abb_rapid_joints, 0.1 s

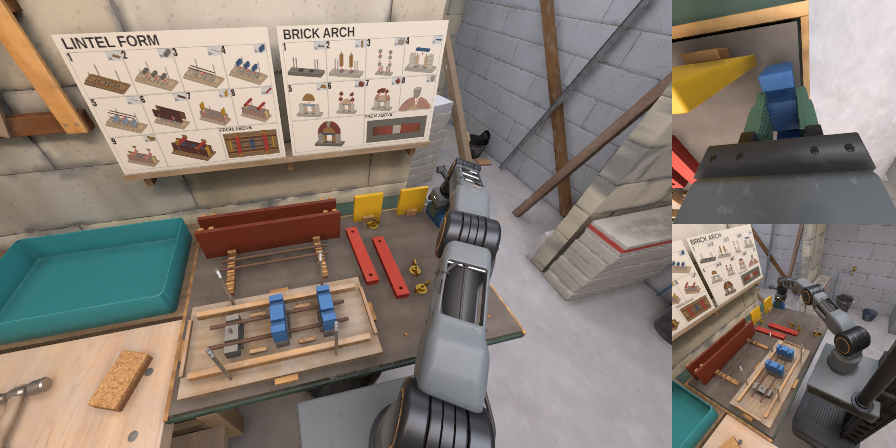R joints 33 67 39 10 62 140, 644 -341 58, 26 2 -97, 6 -100 0, 30. Torso joints 525. Base. Head -12 44. Camera 20 149 677, 70 -15 -69, -21 -98 0
MoveAbsJ [32.7,67.2,38.7,10.0,62.1,140.3], vmax, fine, tool0;
g_MoveTo 29.6;
Set_torso [525.0];
Set_base [0.0,0.0,0.0];
Set_head [-12.0,43.9];

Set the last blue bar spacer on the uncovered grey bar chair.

MoveAbsJ [32.8,66.2,39.8,10.1,62.1,140.0], vmax, fine, tool0;
g_MoveTo 0.0;
